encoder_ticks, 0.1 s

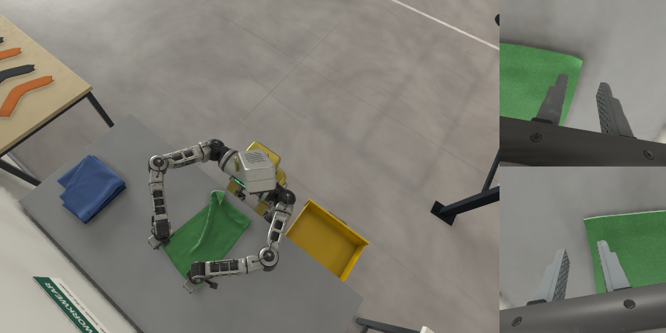R joints 108 27 -104 82 91 -78 -27, 567 -134 864, 30 -5 -95, -94 14 -31, 34. L joints 103 22 -98 69 89 -79 -43, 603 115 862, 31 0 -95, 95 -2 31, 34. Torso joints 240. Base. Camera 505 267 2217, -37 -21 -91, -61 79 6
3278,2356,860,2980,3080,1160,1737,34,3216,2293,929,2837,3062,1154,1560,34,240,0,0,2048

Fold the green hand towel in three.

3278,2356,860,2980,3080,1160,1737,34,3215,2292,929,2836,3062,1154,1560,34,240,-2,0,2048
